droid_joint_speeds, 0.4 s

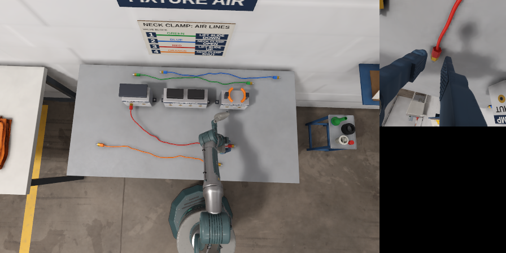R joints 20 21 102 -33 60 105, 486 -289 56, -14 -46 -88, 96 -28 0, 28. Torso joints 17. Base. Camera 440 -49 1310, 16 -6 -99, -33 -94 0

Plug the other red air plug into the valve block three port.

[0.09, 0.09, 0.07, -0.06, -0.14, 0.08, 0.69, 0.000, 0.000, 0.000, 0.000]
